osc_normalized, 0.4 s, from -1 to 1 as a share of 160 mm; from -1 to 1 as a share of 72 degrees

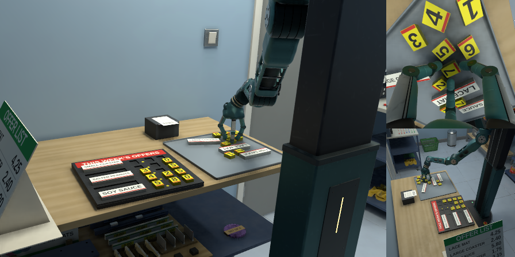R 552 -236 810, 0 0 -100, -90 -43 0, 42, tips 0 -29 153, 25 15 152, -25 15 153. Base. Camera -674 781 1377, 79 -52 -32, -54 -84 5

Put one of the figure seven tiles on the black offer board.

[0.001, 0.000, -0.030, 0.000, 0.001, -0.001, 0.44, 0.000, 0.000, 0.000, 0.000, 0.000, 0.000, 0.000, 0.000, 0.000, 0.000, 0.000, 0.000]
